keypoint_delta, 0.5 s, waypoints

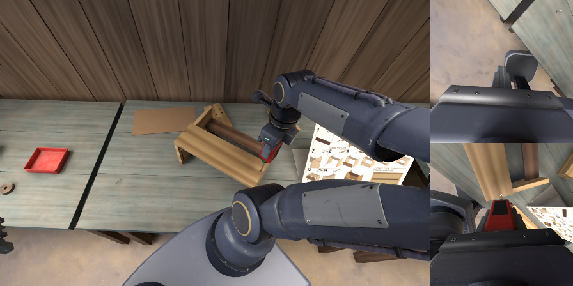R 164 503 320, 0 100 -1, 69 1 72, 42. L -507 550 64, -1 100 1, 79 0 61, 0. Base. Head -38 56. Camera 832, 0 83 56, 100 0 0

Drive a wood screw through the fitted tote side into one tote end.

R499509499508500509496499493 L500500501501500499501500499 B500500500 E500500
